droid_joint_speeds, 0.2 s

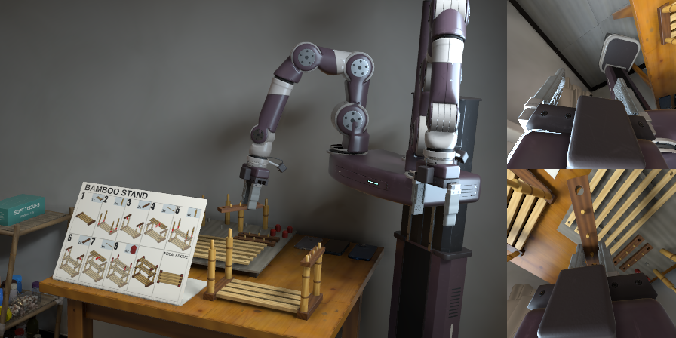R joints 25 -4 73 92 27 11 -56, 342 -302 205, 17 1 -98, 8 -100 1, 27. L joints 51 1 13 144 0 22 -51, 193 354 332, 1 1 -100, 1 -100 -1, 94. Torso joints 845. Base. Camera 1201 1410 695, -44 -87 -19, -89 44 5

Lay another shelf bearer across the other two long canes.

[-0.65, 0.33, -0.33, -0.08, -0.28, 0.08, 0.23, 1.00, 0.00, 0.00, 0.00, 0.00, 0.00, 0.00, 0.01, 0.00, 0.000, 0.000, 0.000, 0.00]
